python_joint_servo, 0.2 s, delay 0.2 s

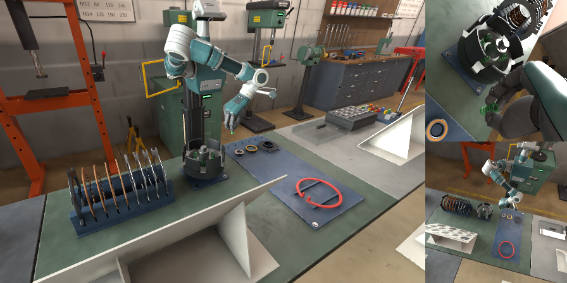R joints 116 17 -120 101 -78 102 -32, 477 -82 146, -17 -2 -99, 19 -98 -1, 6, tips 14 36 124, 24 57 125, 6 57 125, -10 43 56, -22 42 51. Torso joints 696. Base. Camera 1120 -559 524, -75 44 -49, 50 87 2
arm.servo_j([2.033, 0.305, -2.096, 1.757, -1.357, 1.783, -0.555])
arm.gripper.move(0.006)
arm.move_thumb(0.014, 0.036, 0.124)
arm.move_index(0.024, 0.057, 0.125)
arm.move_middle(0.006, 0.057, 0.125)
arm.move_ring(-0.010, 0.043, 0.056)
arm.move_little(-0.022, 0.042, 0.051)
torso.move(0.696)
base.move(0.000, 0.000, 0.000)

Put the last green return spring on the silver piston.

arm.servo_j([2.073, 0.477, -2.156, 1.705, -1.312, 1.847, -0.525])
arm.gripper.move(0.000)
arm.move_thumb(0.016, 0.042, 0.122)
arm.move_index(0.023, 0.051, 0.123)
arm.move_middle(0.006, 0.055, 0.124)
